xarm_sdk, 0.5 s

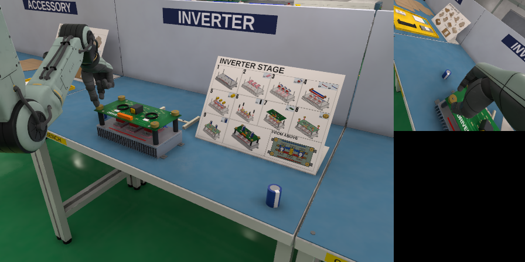R 490 262 146, 4 2 -100, 86 51 5, 20, tips 18 29 149, 20 84 150, 8 52 85, -13 49 78. Base. Camera -117 -542 517, 74 49 -46, 55 -83 0
arm.set_servo_cartesian([490.1, 261.9, 146.3, 177.4, -0.1, 121.0])
arm.set_gripper_position(147)
arm.move_thumb(18.4, 29.0, 148.8)
arm.move_index(20.0, 83.6, 149.8)
arm.move_middle(8.1, 52.5, 85.3)
arm.move_ring(-13.5, 48.6, 78.0)
base.move(0.0, 0.0, 0.0)

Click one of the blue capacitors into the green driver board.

arm.set_servo_cartesian([489.9, 262.0, 146.6, 177.4, -0.1, 121.0])
arm.set_gripper_position(651)
arm.move_thumb(19.3, -7.4, 149.1)
arm.move_index(27.1, 119.4, 151.1)
arm.move_middle(5.6, 100.7, 146.0)
arm.move_ring(-13.5, 48.5, 79.5)
